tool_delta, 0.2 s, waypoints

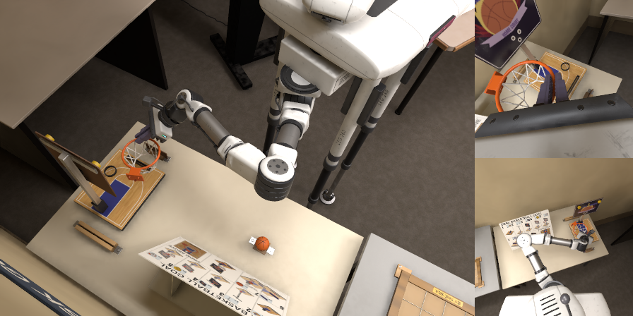R -294 966 636, -77 62 -18, -21 3 98, 7. Base. Camera 1220, 2 86 51, 100 -2 0

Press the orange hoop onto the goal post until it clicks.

R507515507484501513493 B500500500
